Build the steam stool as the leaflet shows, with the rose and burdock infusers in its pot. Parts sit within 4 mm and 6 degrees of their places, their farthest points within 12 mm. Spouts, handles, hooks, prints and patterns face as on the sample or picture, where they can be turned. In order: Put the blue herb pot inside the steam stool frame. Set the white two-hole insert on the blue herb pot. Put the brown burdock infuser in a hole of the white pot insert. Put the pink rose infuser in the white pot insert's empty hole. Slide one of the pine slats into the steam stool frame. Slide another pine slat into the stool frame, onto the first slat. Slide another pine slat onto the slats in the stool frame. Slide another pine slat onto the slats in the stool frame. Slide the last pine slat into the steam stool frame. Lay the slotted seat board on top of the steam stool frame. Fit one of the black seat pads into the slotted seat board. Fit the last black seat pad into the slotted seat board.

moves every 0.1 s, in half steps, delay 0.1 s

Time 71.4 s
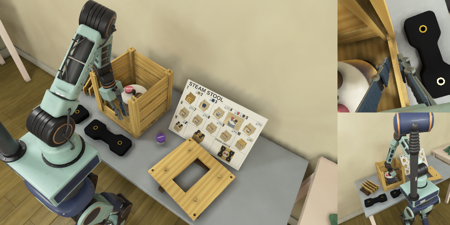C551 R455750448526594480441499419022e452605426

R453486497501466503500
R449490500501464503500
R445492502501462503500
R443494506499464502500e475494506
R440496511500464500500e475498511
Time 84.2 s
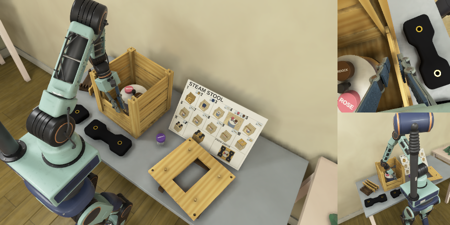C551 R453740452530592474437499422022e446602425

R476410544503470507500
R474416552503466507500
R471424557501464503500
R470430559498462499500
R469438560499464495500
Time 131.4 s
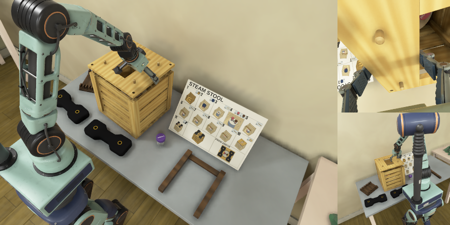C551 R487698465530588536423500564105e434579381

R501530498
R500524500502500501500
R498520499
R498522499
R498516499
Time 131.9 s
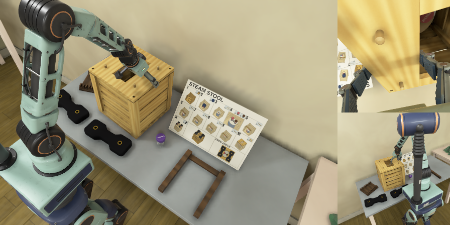C551 R487705465530588536423500564105e436581384

R498504499
hold
hold
R498504499500500500522
hold
R500502500
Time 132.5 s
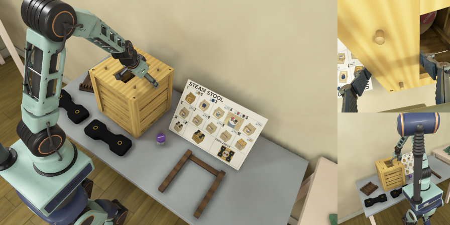C551 R487706465529588536423500564106e436581386

hold
hold
hold
R497488498
R493470491
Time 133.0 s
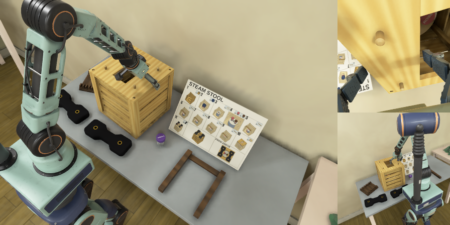C551 R487706465529588536423500564127e436581386

R489450484499502502500
R480436479499504502500
R465438470495512504500
R447456457491522507500
R436474450488530512488
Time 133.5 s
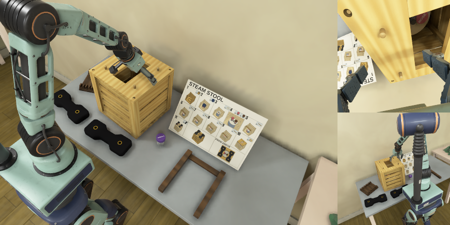C551 R482693460530589534426499567127e428577375

R432486446489532514500
R429496444487532518477
R423506438485530521500
R419518437484528523482
R418534435485526526500
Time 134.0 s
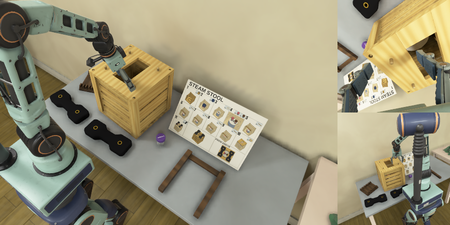C551 R464690445524596516448499585104e416574367

R426548444487526525500
R441558455490528524500
R457560467492532521489
R470560475494536518500
R478560482496536514500
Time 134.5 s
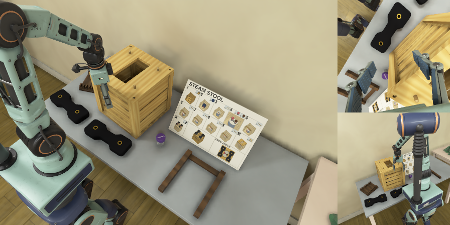C551 R446702431506600502472499596087e417574368

R482564487497536512500
R485574491500536512500
R488584493500536512500e564524557
R492594493500536512500
R496604495502536513500
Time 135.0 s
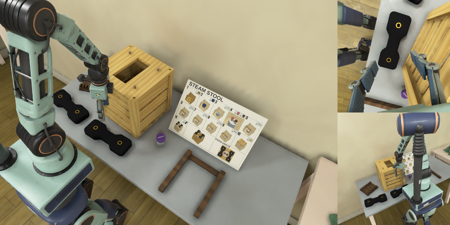C551 R441721428494600500507500600081e430578381

R497604498504536509500
R498594499503536507500
R498584499503536507500
R501576498504536505500
R501564498503530502500
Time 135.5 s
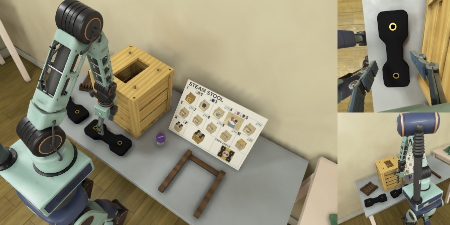C551 R440748427486599505540501592081e450594401

R497550501502518501500
R496532502502510501500
R499514502
hold
hold
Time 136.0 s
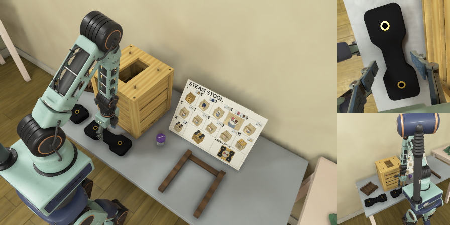C551 R439760427485598509555500584081e459604408

R499516502
R496532502500498500500
R495542501
R495544501
R496538502
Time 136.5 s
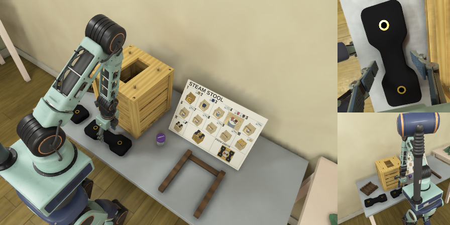C551 R439766427485598509554500584081e461610412

R499528502
R499514502
R500504500
hold
R500500500500500500460
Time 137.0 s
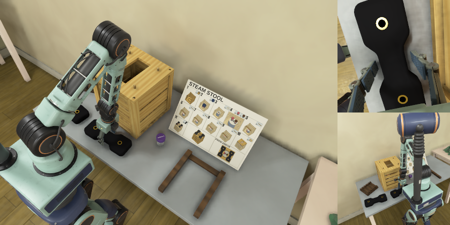C551 R438772428485598509554500584081e464616416

R500500500500500500460
R500500500500500500460
R498500499500500500460
R500500500500500500460
R500500500500500500490
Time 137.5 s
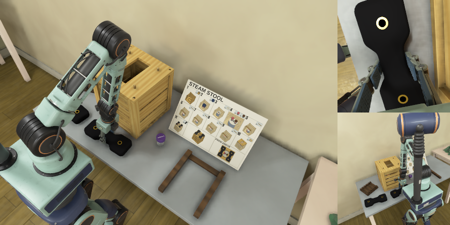C551 R438772428485598509554500584055e464616416

R500500500500500500490
R500500500500500500490
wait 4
R499478502
R496454502500498500500
R481430508500488500500
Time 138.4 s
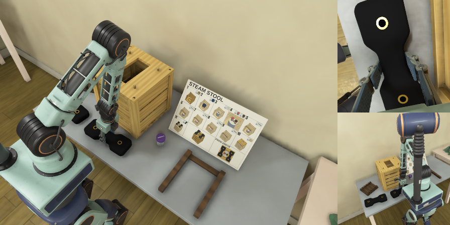C551 R438770428485598509554500584055e463615415

R462418512500476500500
R450418517498468499500
R445426518500464500500
R448430518499462502500
R453436512499462502500
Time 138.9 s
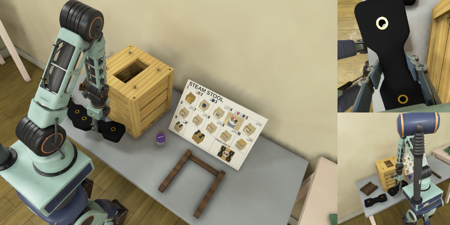C551 R428750432484599506534500594055e445595407

R463444508500462500500e471466462
R475452504500462500500e485474466
R486462501499464502500e493482473
R491472499501468503500
R495480497502470501500
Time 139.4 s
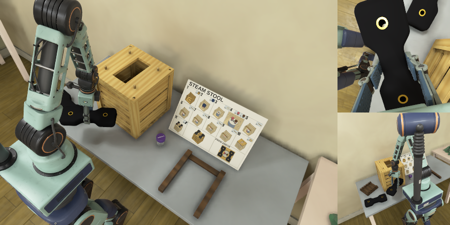C551 R419735433483599499498501600055e436586398

R498482496500472500500
R498486496500474500500
R500488496500476500500
R501490494500476500500
R502490497500478500500
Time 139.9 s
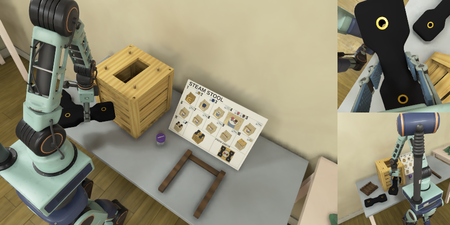C551 R418731432483599495474500597055e436584395

R503492495500478500500
R503492495500476500500
R503492495500476500500
R504492493500474500500
R505492491500470500500
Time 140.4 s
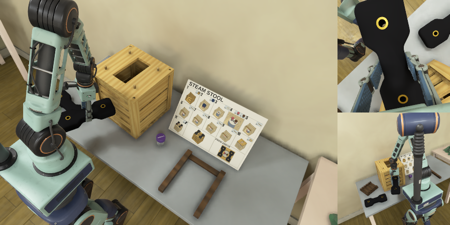C551 R419729431485599491451500587055e436584393

R507492492498468499500
R509492493498466499500
R507492492500466500500
R508492491500466500500
R511490490500464500500
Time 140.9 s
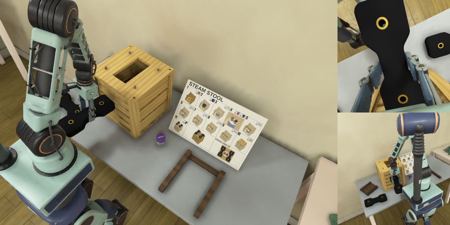C551 R421727429489599487427500568055e436583392

R511490493500464500500
R511490493500464500500
R511492493500466500500
R511492493500468500500e508500491
R513490494498466499500
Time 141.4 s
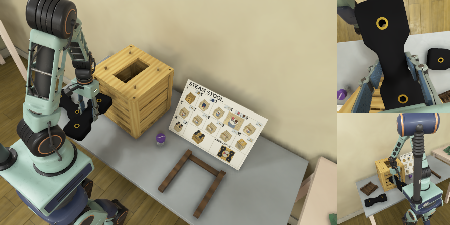C551 R424725427493599484408500540055e436582389

R513488494498466499500
R513488494500466500500
R516488493500466500500
R509492496500478500500
hold
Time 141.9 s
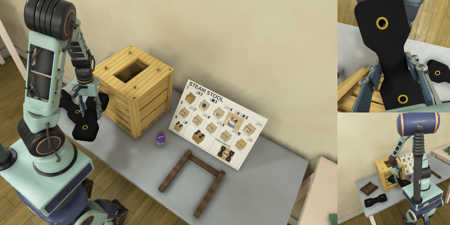C551 R428722425499598483400500508055e437581386

hold
R508492498500484500500
R515486498500468500500
R519482495500462500500
R521480496500462500500
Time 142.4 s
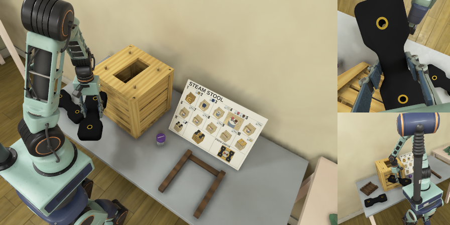C551 R430720424502599483400500493055e436581384

R522478499500462500500
R522476499498462499500
R525474501498464499500
R528470503500464500500
R530464504500462500500
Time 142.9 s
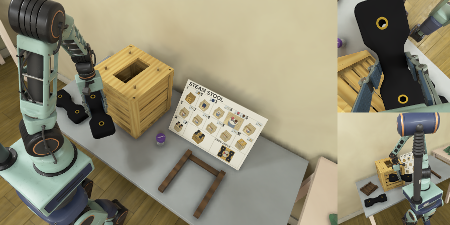C551 R435715424507598484408500461055e433578378

R532458505500462500500
R538452511500462500500
R540446515500462500500
R544440519498462499500
R549434523499462497500
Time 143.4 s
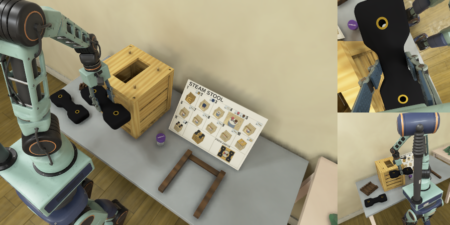C551 R445702426512599488430500429055e424575370

R554430527501462498500
R554428530500462500500
R556428536498460499500
R556434538498462499500
R554442539501462498500
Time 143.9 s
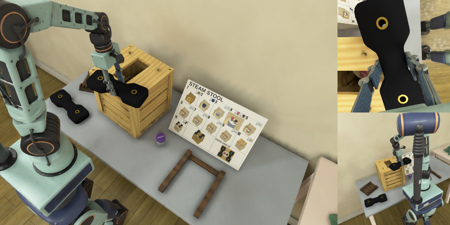C551 R460683434516599493461500408055e418574367

R551450540501462498500
R546460539500462500500
R542472539500462500500e546508504
R535484535501462498500
R529490534501464498500
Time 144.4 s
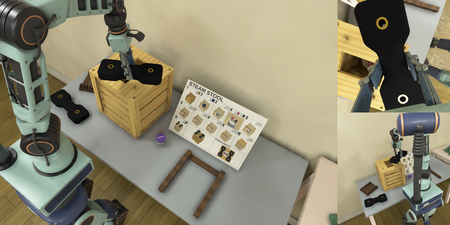C551 R473671445517599499496500400055e428576369

R524498533500464500500
R524506530500464500500
R522510529501462498500
R520514528501462498500
R519518527500462500500
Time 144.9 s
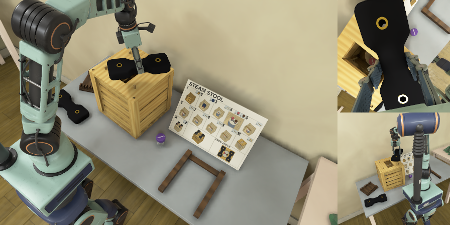C551 R481672453516599505531500405055e439579371

R519522527502462501500
R516526528502462501500
R514530527500464500500
R513534524501464498500
R512536523501466498500
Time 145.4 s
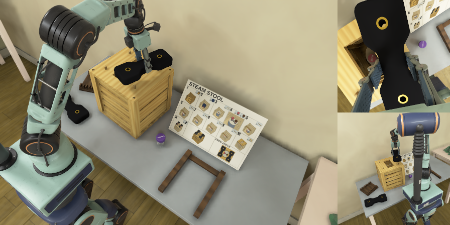C551 R485677460513599510560500420055e451584374

R507532516500476500500
R506528510500484500500
R502516504
hold
hold
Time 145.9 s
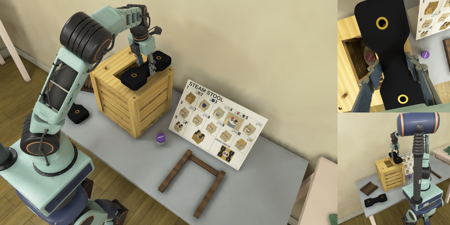C551 R487687465511599513577500437055e458588376

hold
R500512500
R498524499500498500500
R498526499
R498520499
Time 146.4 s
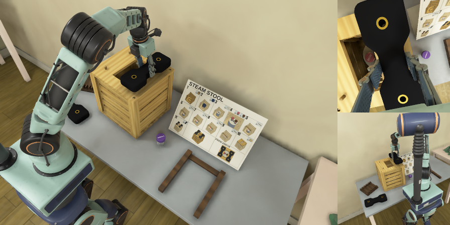C551 R487689465511599513578500437055e459589376

R500518500
R500518500
R500520500
R500518500
R500510500
